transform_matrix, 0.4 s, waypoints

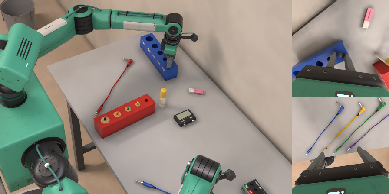R 425 -474 965, 0 0 -100, 0 -100 0, 110. L 755 191 879, -1 -1 -100, -65 -76 1, 28. Base. Camera -81 -957 2205, 36 57 -74, 87 -50 4
right matrix: 1.000 0.000 -0.002 0.425 0.000 -1.000 0.002 -0.474 -0.002 -0.002 -1.000 0.965; gripper: 0.110
left matrix: 0.759 -0.651 -0.008 0.755 -0.651 -0.759 -0.007 0.191 -0.002 0.010 -1.000 0.879; gripper: 0.028
base: 0.000 0.000 0.000

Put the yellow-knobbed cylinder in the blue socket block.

right matrix: 1.000 0.000 -0.001 0.425 0.000 -1.000 0.001 -0.474 -0.001 -0.001 -1.000 0.965
left matrix: 0.759 -0.651 -0.008 0.747 -0.651 -0.759 -0.006 0.185 -0.002 0.010 -1.000 0.909
